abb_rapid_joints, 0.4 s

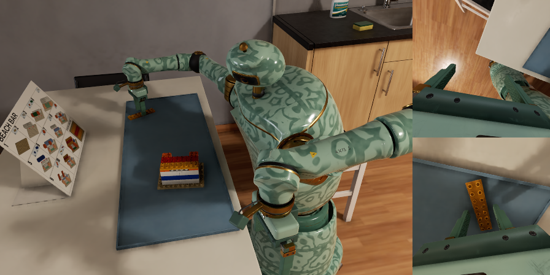R joints 118 82 -92 85 -127 114 -52, 515 -563 33, -1 1 -100, 28 -96 -1, 52. L joints 52 141 -23 126 163 -94 35, 352 432 194, 0 0 -100, 0 -100 0, 110. Torso joints 98. Base. Camera 590 838 792, -22 -80 -56, -95 29 -5
T_ROB_R: MoveAbsJ [117.5,82.4,-91.8,84.8,-127.0,114.2,-51.6], vmax, fine, tool0;
T_ROB_R: g_MoveTo 52.5;
T_ROB_L: MoveAbsJ [52.5,141.1,-23.2,125.7,162.8,-93.8,35.0], vmax, fine, tool0;
T_ROB_L: g_MoveTo 110.0;
Set_torso [98.2];
Set_base [0.0,0.0,0.0];

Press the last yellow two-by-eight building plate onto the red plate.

T_ROB_R: MoveAbsJ [115.3,82.7,-92.0,85.0,-125.2,110.6,-49.9], vmax, fine, tool0;
T_ROB_L: MoveAbsJ [52.4,141.1,-23.1,125.8,162.9,-93.8,35.1], vmax, fine, tool0;
Set_base [0.0,-0.1,0.0];
